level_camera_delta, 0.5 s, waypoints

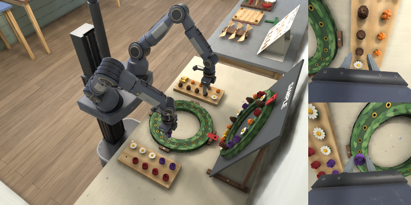R 23 1011 714, 0 100 0, 54 0 84, 33. L 277 1022 1057, 0 100 0, 53 0 85, 45. Base. Camera 1105, -4 73 68, 100 5 0

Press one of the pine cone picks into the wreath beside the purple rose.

R499532499500500500488 L499531499 B500500500
